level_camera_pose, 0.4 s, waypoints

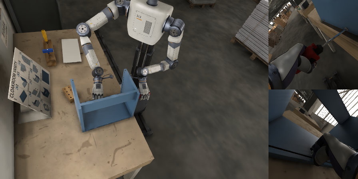R -82 1014 689, 7 88 -46, 14 -47 -87, 0, tips 21 44 80, 17 51 125, 6 43 74, -10 40 66, -22 39 60. L 230 1073 810, -1 100 -8, -33 8 94, 1, tips 14 -36 121, 21 -56 123, 5 -47 121, -13 -51 121, -28 -89 109. Base. Camera 1888, 13 76 63, 99 -16 0
R480753422507588454514453413000t500500500i500500500m500500500r500500500l500500500 L557768452499600492467508594001t500500500i500500500m500500500r500500500l500500500 B500500500

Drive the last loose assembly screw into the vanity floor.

R480759423507590457514456411000i501495498m500500501 L555768451502599488466512593000t504475490i499512496r500501500l500499500
